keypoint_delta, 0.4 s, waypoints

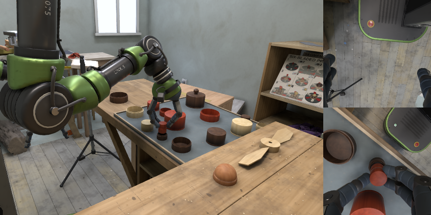R 21 329 689, -4 100 1, -99 -4 15, 17, tips 0 -18 145, 12 17 146, -12 16 146. L -449 496 837, 0 100 0, -78 0 -62, 126, tips 0 75 145, 12 -74 147, -12 -74 147. Base. Camera 1196, 2 37 93, 100 -4 0

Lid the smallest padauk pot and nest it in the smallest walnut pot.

R497508500489500501519502496t500518493i500483493m500484494 L500500500i500500500m500500500 B500500500
